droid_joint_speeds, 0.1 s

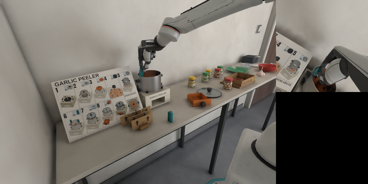R joints -5 0 109 -57 29 56, 707 -2 251, 33 -7 -94, 88 -34 33, 0, tips 21 51 176, 23 79 178, 9 64 89, -14 61 80, -31 60 72. Torso joints 401. Base. Camera 172 574 463, 65 -63 -42, -72 -69 -8

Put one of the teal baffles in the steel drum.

[0.12, 0.29, -0.54, 1.01, 0.50, -1.27, 1.00, 0.000, 0.000, 0.000, 0.000, 0.000, 0.000, 0.000, 0.000, 0.000, 0.000, 0.000, 0.000, 0.000, 0.000, 0.000, 0.000, 0.000, 0.000, 0.00]
